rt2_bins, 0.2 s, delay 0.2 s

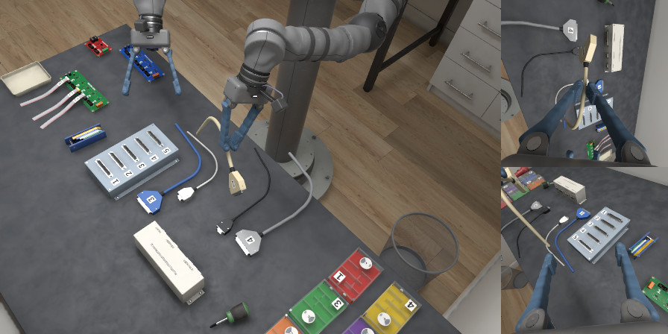R 483 -419 137, 76 14 -64, 18 -98 0, 124. L 679 -188 208, 40 -21 -89, 49 -77 41, 7. Camera 1351 -134 1073, -58 0 -82, -11 99 8

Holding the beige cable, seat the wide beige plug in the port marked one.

0 128 128 128 128 128 128 0 124 129 130 121 138 154 255
